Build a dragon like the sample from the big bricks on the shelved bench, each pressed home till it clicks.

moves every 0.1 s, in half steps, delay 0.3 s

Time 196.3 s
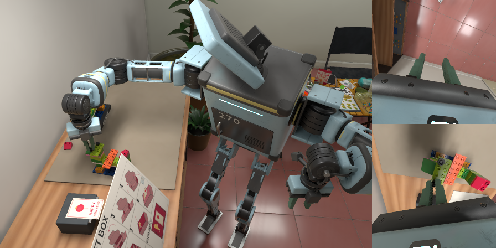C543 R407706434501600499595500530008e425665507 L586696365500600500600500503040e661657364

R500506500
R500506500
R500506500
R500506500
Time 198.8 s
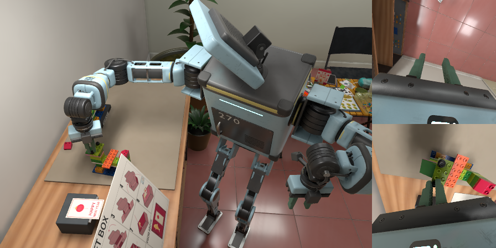C543 R407709433500600499595501530008e426666508 L586696365500600500600500503040e661657364

R496494503
R487480510
R466486528500502500500
R443510547500506500500
R427534559500510500530
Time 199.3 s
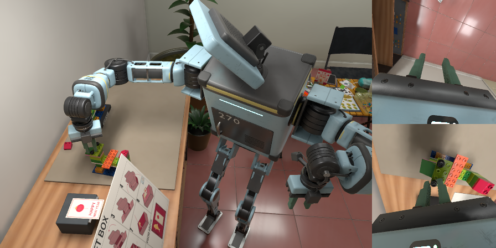C543 R407709434500600499595501530017e426666508 L586696365500600500600500503040e661657364

R425542561500512500500
R425546561500512500500
R426544559500510500500
R425544561500510500500
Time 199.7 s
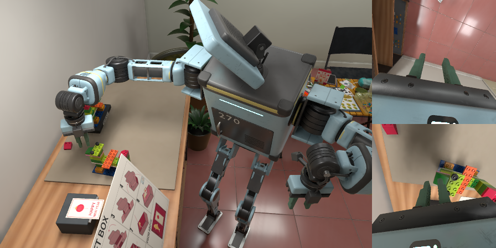C543 R396710442500600499596500526021e426666513 L586696365500600500600500503040e661657364

R425544561500512502500
R427546559500512502500e499506496
R434544554500510500500e498504488
R448540541500510500500
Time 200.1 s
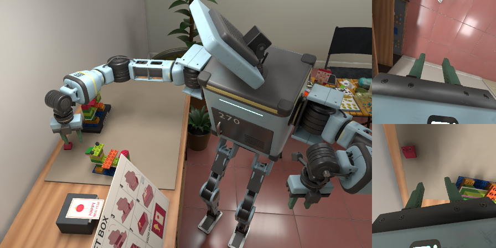C543 R380719455501600499598500518047e427668516 L586696365500600500600500503040e661657364

R466540526502508502500
R484528512502506502500
hold
hold
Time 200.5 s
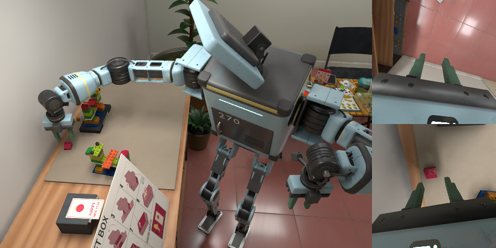C543 R366729467501600499599499510047e426670514 L586696365500600500600500503040e661657364

hold
hold
R504508499500502500500
R508516499500504500500
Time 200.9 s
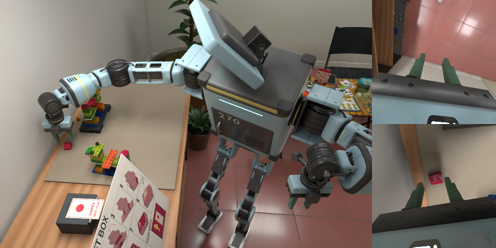C543 R364733469500600500600500507047e426671513 L586696365500600500600500503040e661657364

R506522499
R502524500
R500522500
R500518500
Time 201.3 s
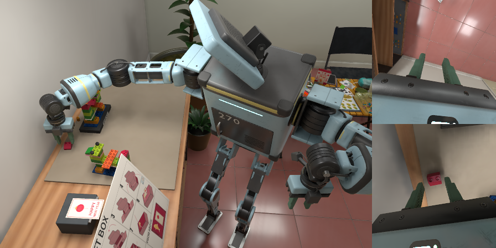C543 R365735469500600500600500506047e427672514 L586696365500600500600500503040e661657364

R500510498
R500504498
R500502500
R500500502500502500473
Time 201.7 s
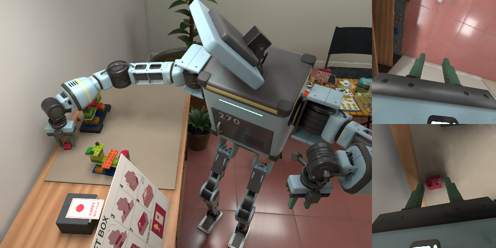C543 R365739469500600500600500506047e427673513 L586696365500600500600500503040e661657364

hold
R500500500
hold
R500496498
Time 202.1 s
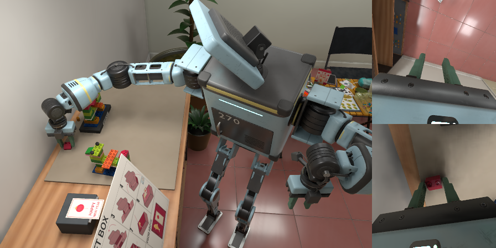C543 R365739469500600500600500505032e427673513 L586696365500600500600500503040e661657364

R502478498
R509456495500496500500
R526440485500484500500
R544434476500472500500
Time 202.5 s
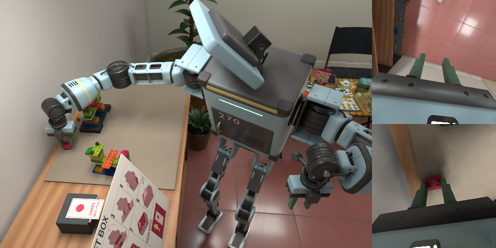C543 R365738468500600500600500505030e427673513 L586696365500600500600500503040e661657364

R555436467500466500500
R561444464500464498500
R566450460500464498500
R568454461500464498500
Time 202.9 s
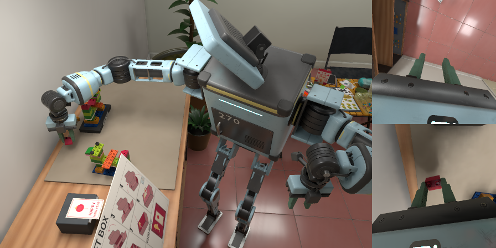C543 R372726465499600500598501519030e427670517 L586696365500600500600500503040e661657364

R568452461500464498500e501484504
R566452460500464500500
R566452460500466500500
R568456459500466498500
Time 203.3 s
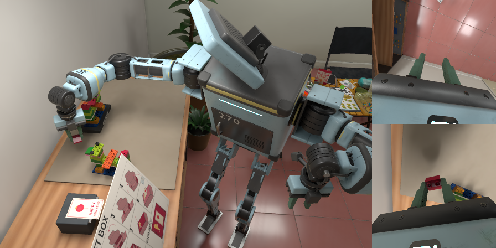C543 R388714455500600500588500548030e428666520 L586696365500600500600500503040e661657364

R568454459500464498500
R568454461500464498500
R568458459500464498500
R568470459500464500500
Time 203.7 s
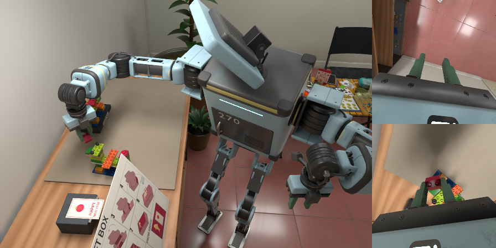C543 R401705447500600500574500567030e427665519 L586696365500600500600500503040e661657364

R564504462500464500500
R552542471500466498500e498506486
R533570482500466498500
R511576493498466498500
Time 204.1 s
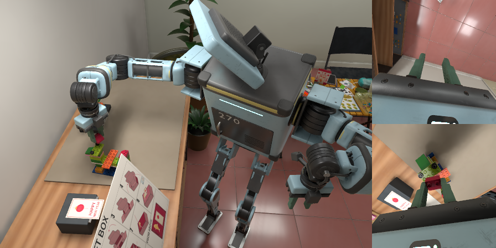C543 R415697439500600500553500585030e426663512 L586696365500600500600500503040e661657364

R502566498498470500500
R500550500498476500500
R500526500500486500500
hold
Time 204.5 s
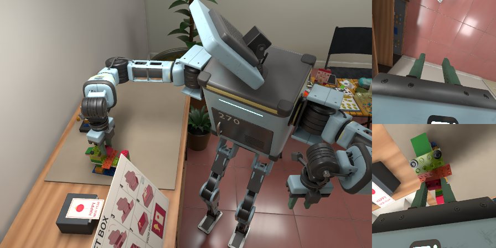C543 R421712435501600500530500595030e426666511 L586696365500600500600500503040e661657364

hold
hold
R502506502500498500500
R502510502
R502512502
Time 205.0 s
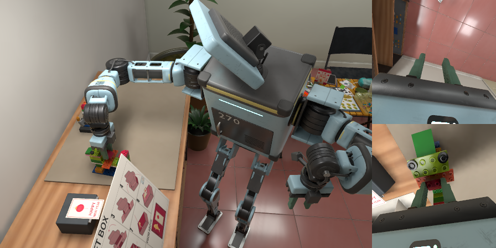C543 R421716435501600500522500598030e426668511 L586696365500600500600500503040e661657364

R500510502
R500510500
R500510500
R500510500
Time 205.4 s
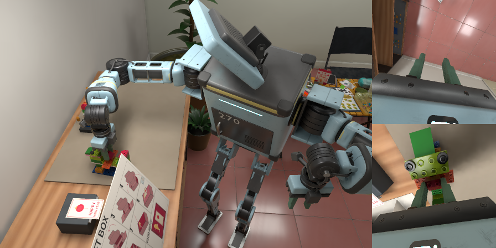C543 R421718436501600500521500598030e426669512 L586696365500600500600500503040e661657364

R500514500
R500520500
R500524500
R500522500
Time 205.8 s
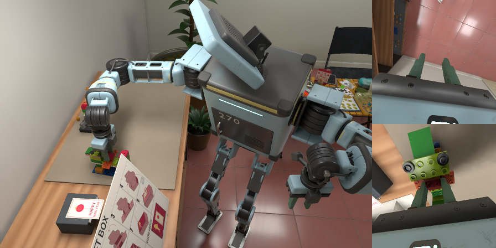C543 R421720436501600500521500598030e426669512 L586696365500600500600500503040e661657364

hold
R500512500
R500504500
R500502500
hold
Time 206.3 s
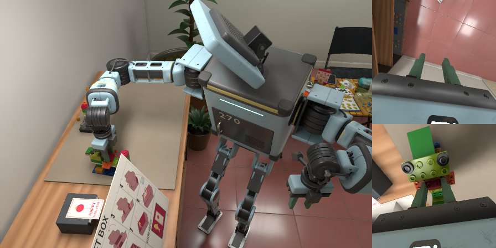C543 R421720436500600500521500598030e426670512 L586696365500600500600500503040e661657364

hold
R500502500500500498510
R500502500500500498509
hold
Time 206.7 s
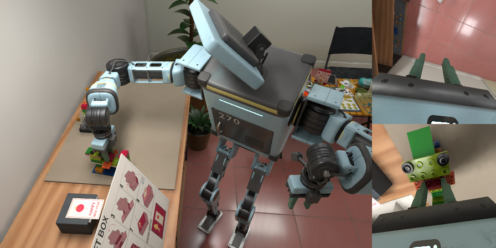C543 R421720435500600500521500598030e426670512 L586696365500600500600500503040e661657364

hold
R500496500
R500480500
R500460500
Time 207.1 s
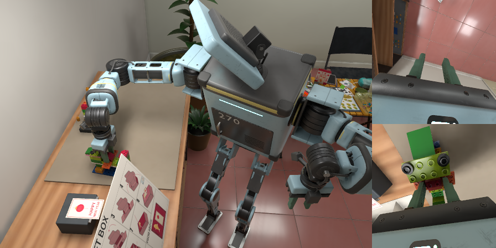C543 R421721436501600500521500598039e426670512 L586696365500600500600500503040e661657364

R500438500
R500424500e497474490
R500424500e498472488
R500440500
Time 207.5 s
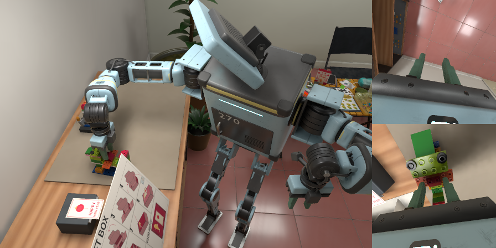C543 R421715436501600500521500598039e426669512 L586696365500600500600500503040e661657364

R500466500
R500490500
R500500500
hold
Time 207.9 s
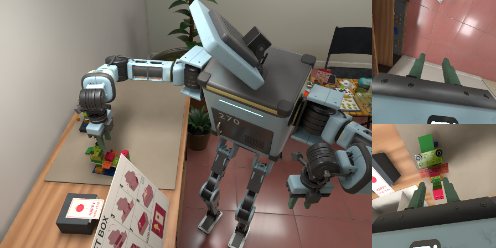C543 R421700436501600500521500598039e426664510 L586696365500600500600500503040e661658364

hold
hold
R500502500
hold
R500502500
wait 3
B498499495
B493496481
B486492463
B481489449
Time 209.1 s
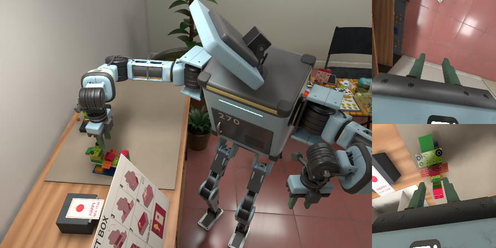C543 R421700436501600500521500598039e426664510 L586696365500600500600500503040e661658364

B479488444
B479489446
B483491456
B491495474
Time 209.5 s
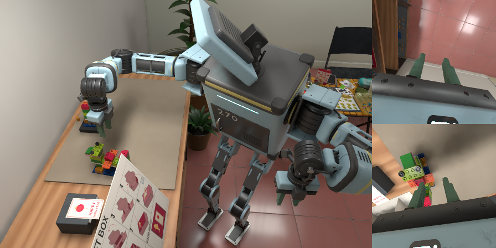C543 R418700455501600500530500595039e430664529 L576696370500600500600500493040e650658361

hold
hold
hold
hold
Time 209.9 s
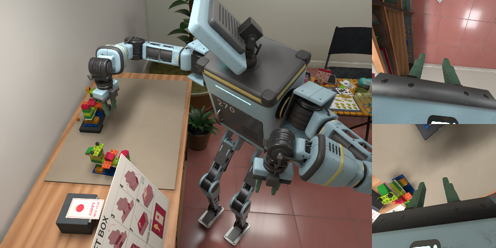C543 R418700485501600499543500590039e439664555 L562696379500600500598500480040e635658360

hold
hold
hold
hold
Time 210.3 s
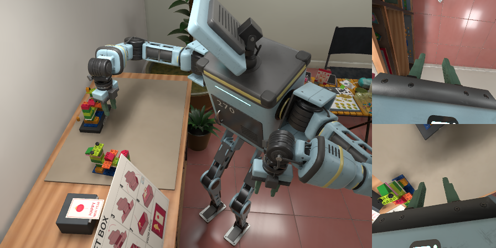C543 R418700483501600500543500591039e438664555 L562696378500600500598500480040e635658359

hold
R500500500
R497494508500506500474
R489480521500518500500
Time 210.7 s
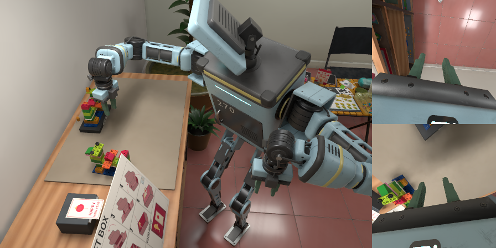C543 R417700483501600500543500590039e438664555 L562696378500600500598500480040e635658359

R476476543500528500500
R460486569500532500500
R448496590500532500500
R444500597500532500500
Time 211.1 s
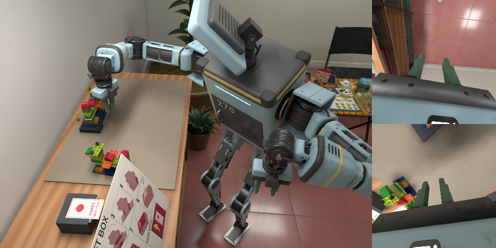C543 R416698485501600500548500588016e439663556 L562696378500600500598500480040e635658359

R444500597500532500500
R444500597502530500500
R444500597502530502500
R444500597500532502500
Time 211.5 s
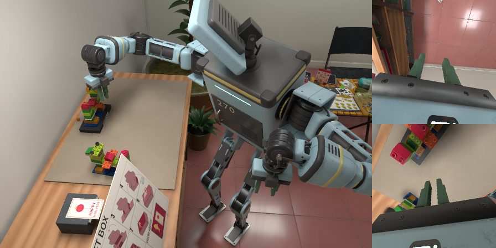C543 R405696506501600499570500572013e445663569 L562696378500600500598500480040e635658359

R445500595500532500500
R444500597502530500500
R445500595502530500500
R445500595500532502500
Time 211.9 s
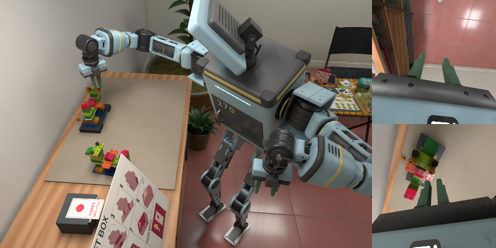C543 R394696524501600499583500556013e448663575 L562696378500600500598500480040e635658359

R443502597500532502500
R443502597502532502500
R445512593502532500500e479492473
R448532586502532500500
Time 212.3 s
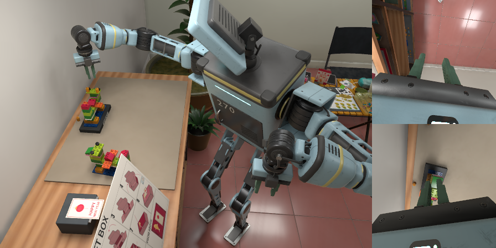C543 R383696545501600499594500535013e450663576 L562696378500600500598500480040e635658359

R456558569502530502500
R472588545502530502500
R485602524502530502500
R493604509502532500500
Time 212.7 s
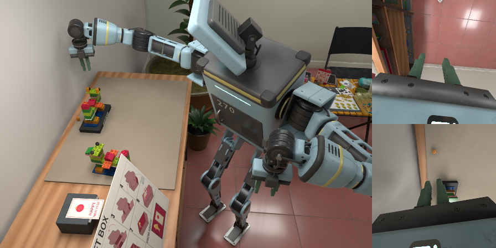C543 R371700565501600498599499512013e446662570 L562696378500600500598500480040e635658359

R498588502500530500500
R500568498500526500500
R500542498500518502500
R500518498
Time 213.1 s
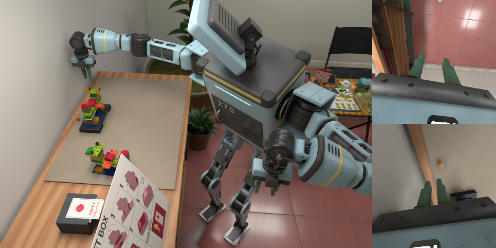C543 R367720572500600499599499489013e444667567 L562696378500600500598500480040e635658359

R500502500500502500500
hold
hold
R500486500
